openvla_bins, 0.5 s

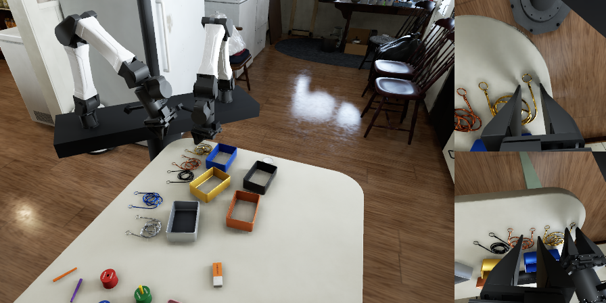R -242 -60 1080, 38 77 51, 48 -63 61, 22. L -120 -45 1189, -2 81 59, 47 -51 72, 28. Camera 679, 2 -81 -59

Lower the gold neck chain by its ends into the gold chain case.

128 128 128 128 128 128 74 129 128 129 129 128 127 0
